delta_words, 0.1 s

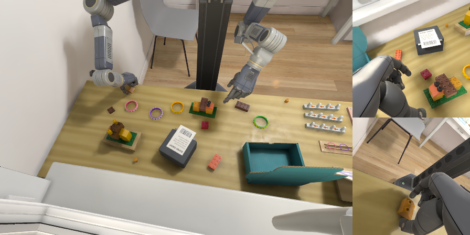R -302 741 615, 0 100 1, 40 0 92, 29, tips 15 16 124, 15 77 126, 6 44 74, -10 40 66, -21 40 59. L 172 609 458, -38 92 13, 32 0 95, 48, tips 15 -4 124, 15 -90 126, 6 -44 74, -10 -40 66, -21 -39 60. Base. Camera 1521, -6 87 50, 100 7 0

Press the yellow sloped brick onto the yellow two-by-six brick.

R right 1 tipaway 0 close 1t500500500i500499500m500499499l500500499 L close 1t501500500i500500500m500500499r500500500l501500499 B500500500
